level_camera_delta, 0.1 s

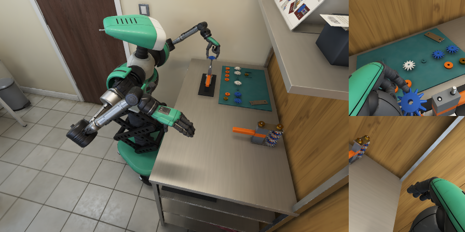R 12 558 470, 30 95 -9, 91 -31 -27, 96, tips 15 -12 123, 21 106 124, 4 106 125, -13 107 122, -28 104 102. L 269 632 1216, -10 91 -39, -97 -1 23, 29, tips 15 -14 124, 15 -71 125, 7 -45 64, -10 -42 57, -22 -42 52. Base. Camera 815, -1 71 70, 100 1 0

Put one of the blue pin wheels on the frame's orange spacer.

R500500500t500500500 L499505498500500500485t501493499i501509498m500500500r500500500l501500500 B500500500
